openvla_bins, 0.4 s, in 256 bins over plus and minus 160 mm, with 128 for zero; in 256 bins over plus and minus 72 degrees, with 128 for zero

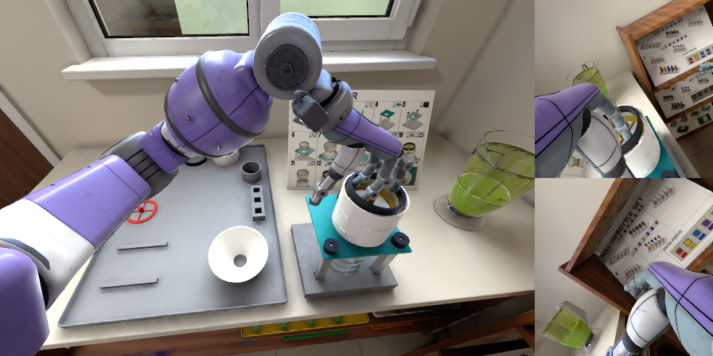R 355 336 236, 21 -67 71, 98 14 -15, 96, tips 15 -12 123, 21 106 124, 4 106 125, -13 107 122. L 144 26 326, 8 82 57, -99 13 -4, 88, tips 16 25 117, 21 -48 121, 4 -108 124, -12 -50 117. Base. Head 24 43. Camera 500, 0 -73 -69

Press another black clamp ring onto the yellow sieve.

128 128 128 128 128 128 255 128 128 128 128 128 128 128 128 128 128 128 128 130 130 130 128 129 127 237 128 128 128 128 128 128 128 128 128 128 128 128 128 128 128 128 128
